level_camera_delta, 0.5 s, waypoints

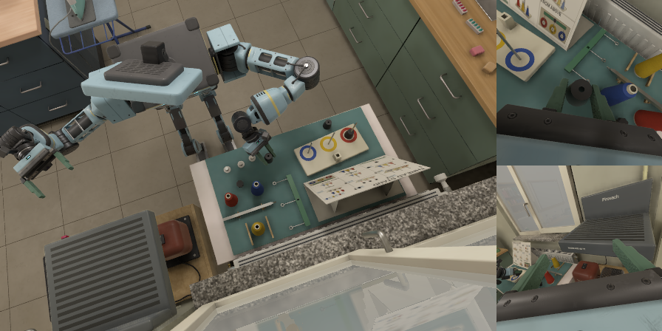R -681 819 217, 75 7 -66, -66 2 -75, 110. L 4 1127 377, 51 71 -49, -69 -1 -72, 38. Base. Camera 2037, -7 95 29, 100 7 0

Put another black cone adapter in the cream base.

R500500500 L678448559500486499491 B500500500
